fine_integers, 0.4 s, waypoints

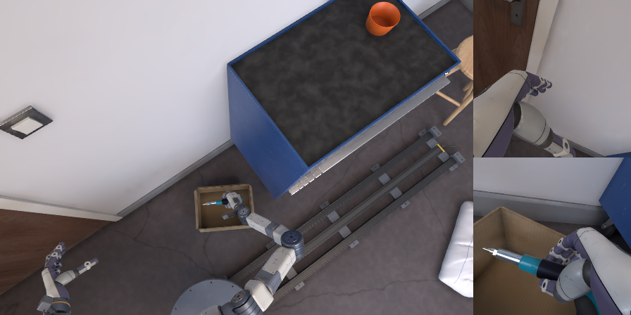R 491 -401 160, 20 34 -92, 91 -42 5, 25, tips 15 26 124, 20 67 126, 4 65 125, -12 61 122, -27 60 109. L 526 70 980, 37 -70 -62, -82 -55 13, 96, tips 15 12 123, 21 -106 124, 4 -106 125, -13 -107 122, -28 -104 102. Base. Camera 304 -342 1924, 20 -14 -97, -58 -82 0
49051,-40093,16018,-24428,-15856,-5428,2512,1515,2568,12421,1982,6682,12561,396,6478,12531,-1212,6091,12228,-2699,6043,10935,52576,7030,97996,21869,-10842,9688,9600,1503,1196,12309,2111,-10564,12424,399,-10618,12530,-1257,-10691,12154,-2816,-10436,10223,0,0,0

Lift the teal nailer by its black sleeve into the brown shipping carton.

49041,-40134,8277,-24669,-15610,-3981,1069,1868,5666,11231,1970,4560,11790,456,5607,12174,-1255,5959,12181,-2766,6057,10907,52563,7070,97962,21857,-10838,9693,9600,1502,1195,12310,2111,-10563,12425,399,-10616,12531,-1257,-10692,12153,-2816,-10436,10223,-2,-23,1
